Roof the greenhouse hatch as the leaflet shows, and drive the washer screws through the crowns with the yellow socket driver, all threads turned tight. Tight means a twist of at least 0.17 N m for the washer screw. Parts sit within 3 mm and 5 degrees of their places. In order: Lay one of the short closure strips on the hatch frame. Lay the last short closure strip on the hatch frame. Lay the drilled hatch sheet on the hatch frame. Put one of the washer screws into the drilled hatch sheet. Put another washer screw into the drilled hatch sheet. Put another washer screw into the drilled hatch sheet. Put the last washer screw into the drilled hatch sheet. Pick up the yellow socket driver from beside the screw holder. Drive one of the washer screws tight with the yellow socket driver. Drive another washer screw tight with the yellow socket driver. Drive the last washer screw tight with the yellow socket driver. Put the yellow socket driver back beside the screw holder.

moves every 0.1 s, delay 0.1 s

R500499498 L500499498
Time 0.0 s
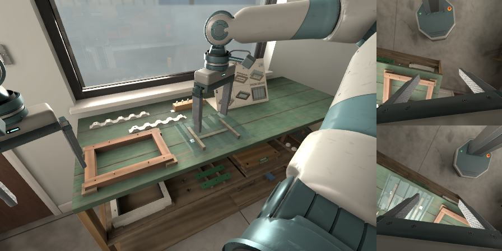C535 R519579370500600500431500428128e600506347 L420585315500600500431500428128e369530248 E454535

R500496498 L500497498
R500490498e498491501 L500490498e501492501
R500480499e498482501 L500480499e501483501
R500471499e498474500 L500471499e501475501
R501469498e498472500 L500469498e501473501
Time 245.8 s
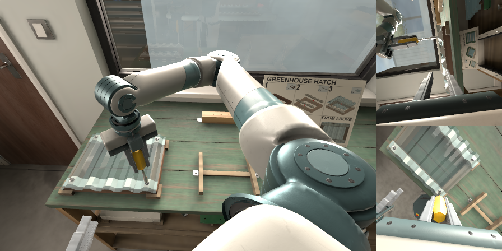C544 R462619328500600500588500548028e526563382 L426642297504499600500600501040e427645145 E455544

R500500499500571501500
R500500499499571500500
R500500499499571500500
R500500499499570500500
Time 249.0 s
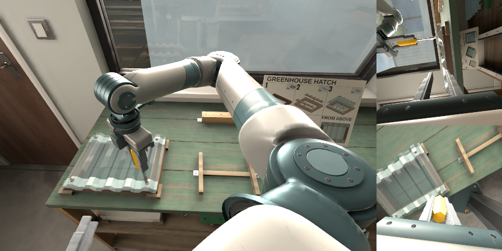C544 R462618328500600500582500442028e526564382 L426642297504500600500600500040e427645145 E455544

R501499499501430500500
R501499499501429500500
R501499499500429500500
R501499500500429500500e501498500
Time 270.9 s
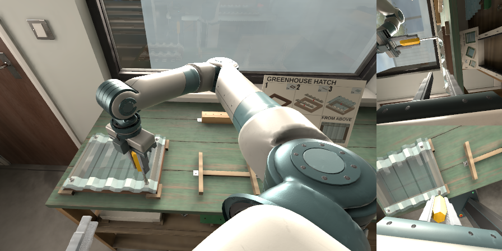C544 R462622328500600500579500439028e526569381 L426642297504500600500600500040e427645145 E455544

R500500499500571501500
R500500500500571501500
R500500500499571501500
R500500500499571501500
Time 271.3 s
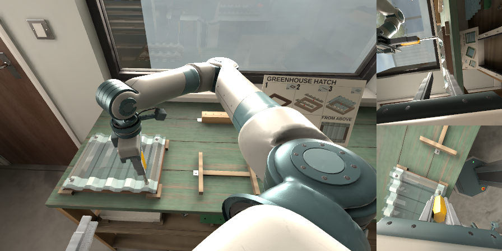C544 R462621328500600500518500402028e526568382 L426642297504500600500600500040e427645145 E455544

R500500500500571501500
R500500499500566500500
R500496499500539500500e500495501
R500492499500507501500e502481503
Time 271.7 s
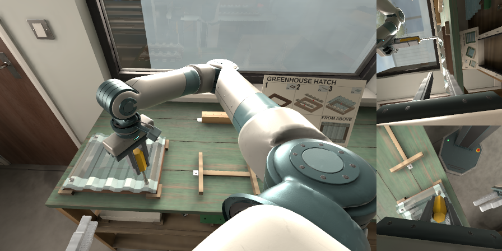C544 R462622328500600500432500427028e526570381 L426642297504499600500600500040e427645145 E455544

R500491499500471501500e502479503
R500494499500448501500e502486502
R501497498500434500500
R501499499501430500500
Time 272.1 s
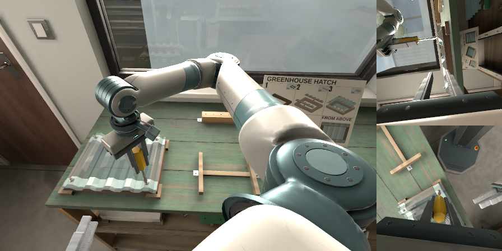C544 R462620328499600500443500418028e526565382 L426642297504499600500600501040e427645145 E455544

R500499499501430500500
R500499499501430500500
R501499499501429500500
R501499499501429500500
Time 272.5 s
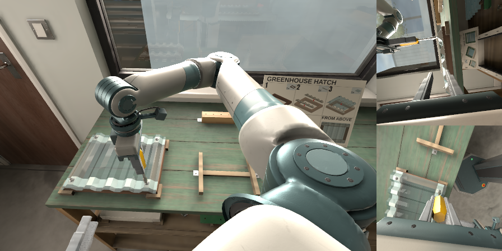C544 R462620328500600500511500401028e526564382 L426642297504500600500600500040e427645144 E455544

R501499499500429500500
R501499499500429500500
R501499499500429500500e500496500
R501499499501429501500
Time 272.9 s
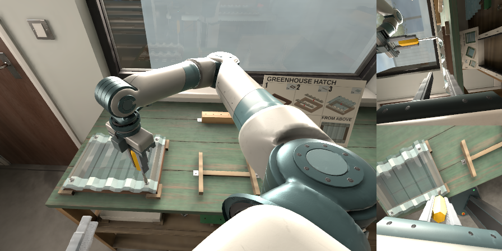C544 R462620328500600500587500451028e526564382 L426642297504500600500600500040e427645144 E455544

R501499500501429501500
R501499500500429500500
R501499500500430500500
R501499499500430500500
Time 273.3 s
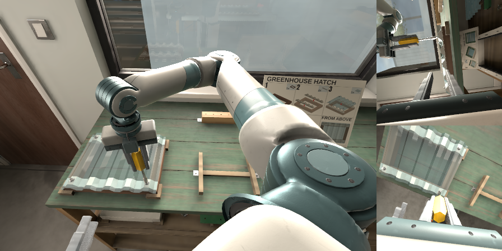C544 R462620328500600500595500532028e526563382 L426642297504499600500600501040e427645145 E455544

R501499499500429501500
R501499499501429500500
R501499499501429500500
R500499499501433500500
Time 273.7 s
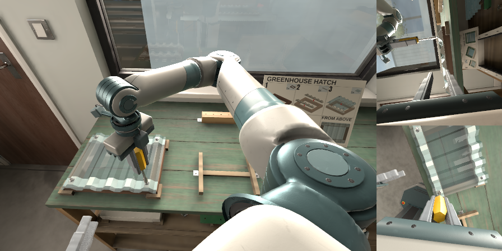C544 R462620328500600500540500592028e527564382 L426642297504500600500600500040e427645144 E455544

R500503500500452500500
R501506500
R501506499
R500504499
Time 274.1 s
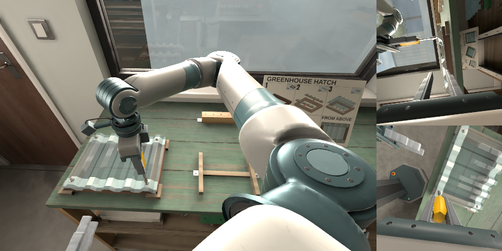C544 R462621328500600500479500598028e527564382 L426642297504499600500600500040e427645145 E455544

hold
R500500499
hold
hold
R500500499500523501500e501499500
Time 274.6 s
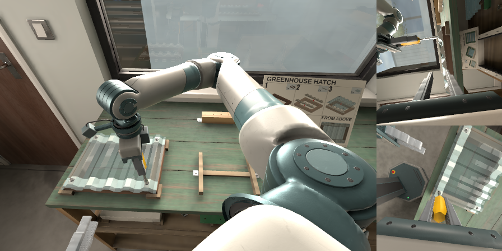C544 R462622328500600500478500598028e526565382 L426642297504499600500600501040e427645145 E455544

R500500499500546501500
R500500499500565500500
R500500499500570500500
R500500499500571500500
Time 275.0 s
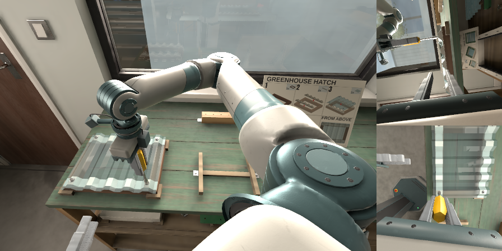C544 R462622328500600500529500596028e527565382 L426642297504499600500600501040e427645145 E455544

R500500499500571501500
R500500499500571501500
R500500499500571501500e501501500
R500500499500571500500
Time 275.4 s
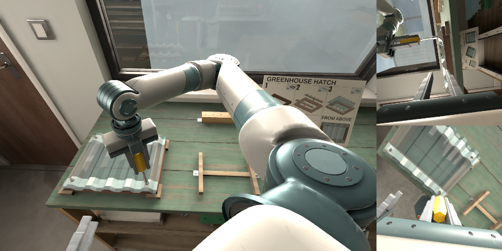C544 R462622328500600500591500543028e526566382 L426642297504499600500600500040e427645145 E455544

R500500499500570500500
R500500499500563500500
R500500499500553501500
R500500499500541501500
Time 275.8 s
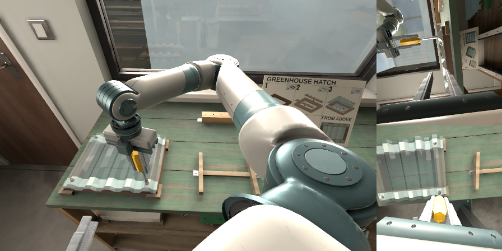C544 R462622328500600500594500465028e526566382 L426642297504499600500600500040e427645145 E455544

R500500499500532501500
R500500499500526500500
R500500499500524500500
R500500499499524500500
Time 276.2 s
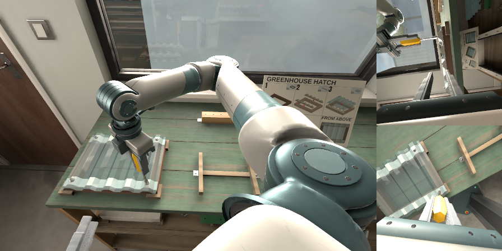C544 R462622328500600500574500432028e526567382 L426642297504500600500600500040e427645145 E455544

R500500499499524501500
R500500499500523501500
R500500499500523501500
R500500499500523500500
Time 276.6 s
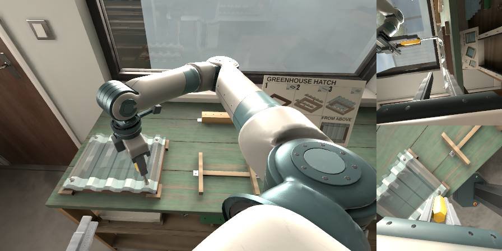C544 R462622328500600500552500415028e526568382 L426642297504500600500600500040e427645145 E455544

R500500499500523500500
R500500499500524501500
R500500499500523501500
R501499499500496500500
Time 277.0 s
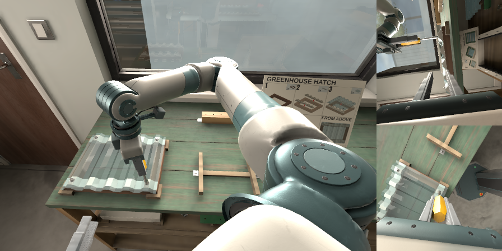C544 R462622328500600500528500404028e526568382 L426642297504500600500600500040e427645145 E455544

hold
hold
hold
hold
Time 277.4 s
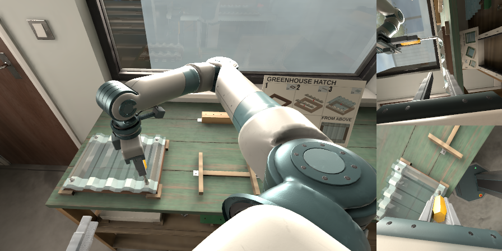C544 R462622328500600500534500406028e526568382 L426642297504500600500600500040e427645144 E455544

R501490499
R501481500
R504475504500499500500
R510476510
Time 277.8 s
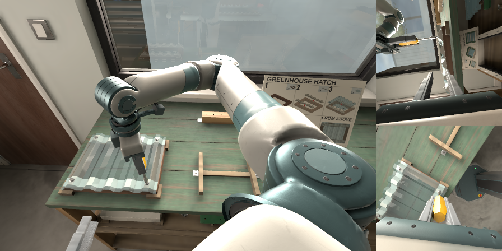C544 R462619328500600500534500406028e526567382 L426642297504499600500600500040e427645144 E455544

R520481523
R530484535500499500500
R539489544500498500500
R544493548
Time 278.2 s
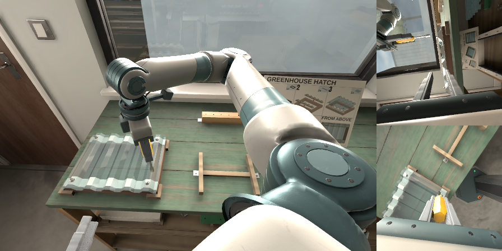C544 R469612336500600500535500406028e535562383 L426642297504499600500600501040e427645145 E455544

R547496549
R548498549501498499500
R549498549
R549499548501498499500
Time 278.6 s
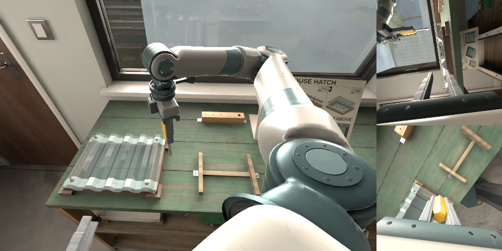C544 R482611351500600500537500407028e560560381 L426642297504500600500600500040e426645144 E455544

R550500547500498500500
R551500546
R552500545501498500500
R553500544
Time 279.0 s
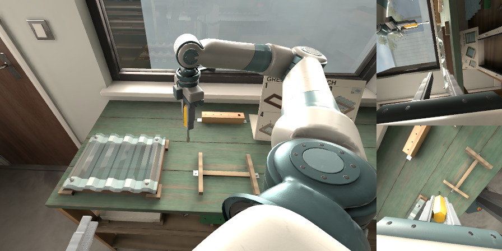C544 R501612370500600499540499408028e583558374 L426642297504500600500600500040e426645144 E455544

R553500544501498499500
R553500543
R553500543501498500500
R553500543
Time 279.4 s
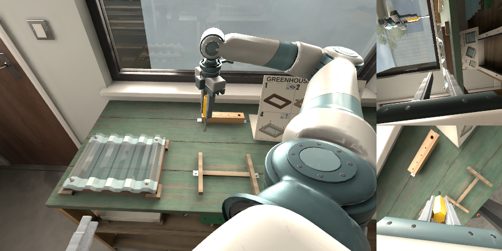C544 R519612385500600499542499409028e599555365 L426642297504500600500600500040e426645144 E455544

R553500543501498500500
R553500543
R553501543501498499500
R552502544
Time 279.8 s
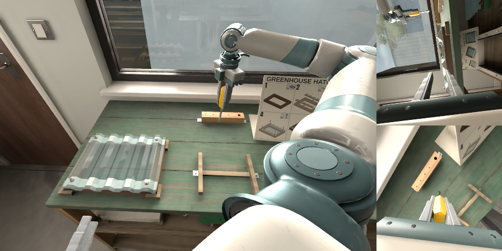C544 R537613400500600499544499410028e609551357 L426642297504500600500600500040e426645144 E455544

R552504544501498499500
R551506544
R547509541501498500500
R541512537
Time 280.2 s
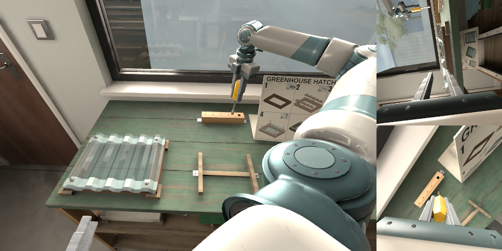C544 R555615416500600499545499411028e612550354 L426642297504500600500600500040e426645144 E455544

R529515527
R517516516
R506512507
hold
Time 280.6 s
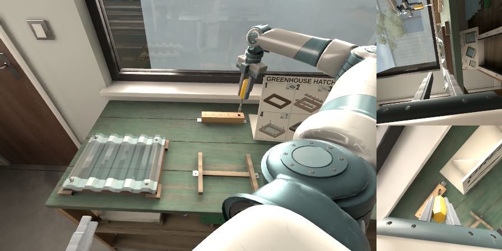C544 R565621425500600499546500411028e612550354 L425642297504500600500600500040e426645144 E455544

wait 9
R500498498
hold
R500497498
hold
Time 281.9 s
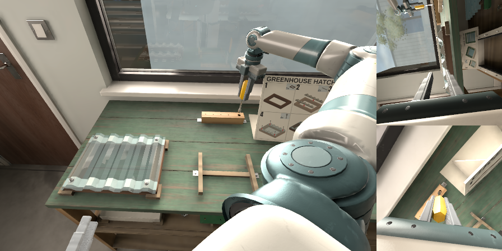C544 R565622425500600500546500411028e612551354 L426642297504500600500600500040e426645144 E455544

hold
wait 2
R500501498
R501503497
R502505496
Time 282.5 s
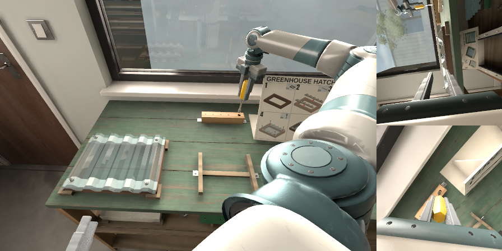C544 R565622425500600500546500411028e612550354 L426642297504500600500600500040e426645144 E455544

R502505496
R501505497
R500505498
R500505498
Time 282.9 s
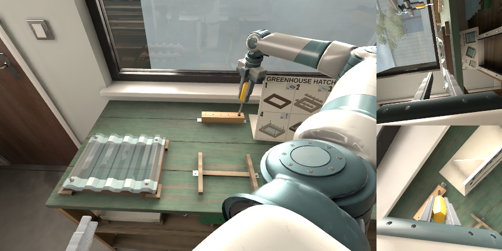C544 R565624425500600500546500411028e612550354 L426642297504500600500600500040e426645144 E455544

R500506498
R500506499
R500505499
R500505499
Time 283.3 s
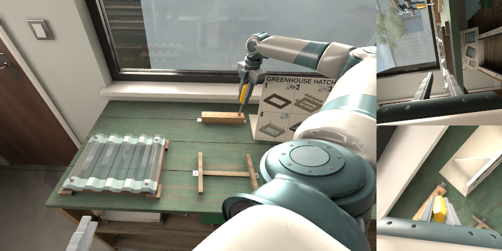C544 R565627425500600500546500411028e612550354 L426642297504500600500600500040e426645144 E455544

R500505499
R500498499
hold
hold
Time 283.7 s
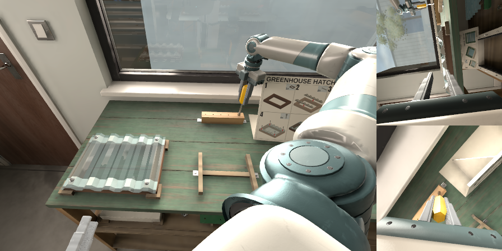C544 R566627425500600500546500411028e612551354 L426643297504500600500600500040e426645145 E455544

hold
hold
hold
hold
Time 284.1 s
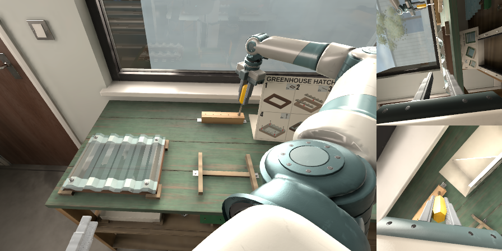C544 R565627425500600500546500411028e612551354 L426642297504500600500600500040e426645144 E455544

R500500499
R500501499
R500503499
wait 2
R500502499
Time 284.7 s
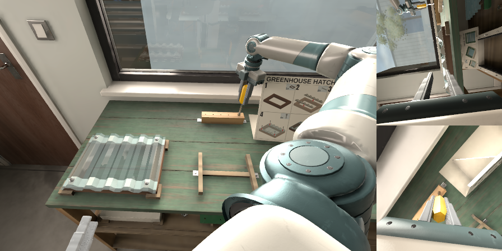C544 R566627425500600500546500411028e612551354 L426642297504499600500600501040e426645145 E455544

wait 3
R501502499
R500502498
R500501497
R499501497
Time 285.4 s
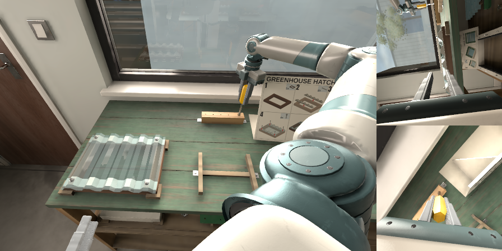C544 R566627425500600500546500411028e612551354 L426642297504500600500600500040e426645145 E455544

R499502499
hold
R499502500
R499501500
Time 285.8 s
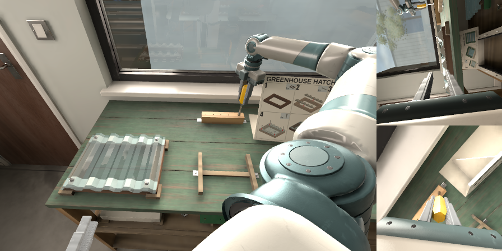C544 R565627425500600500546500411028e612551354 L426642297504499600500600500040e426645145 E455544

R500502500
R501502501
R501501500
hold
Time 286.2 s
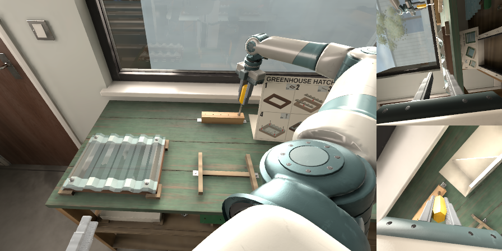C544 R565627425500600499546499411028e612551355 L426642297504500600500600500040e426645145 E455544

R502502499
hold
R503502498
R502501497
hold
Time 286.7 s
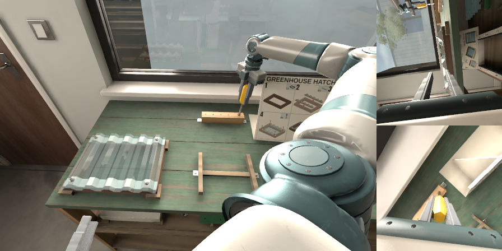C544 R566627425499600499546500411028e612551354 L426642297504499600500600500040e426645145 E455544

R501502497
hold
R500500498
R500500499
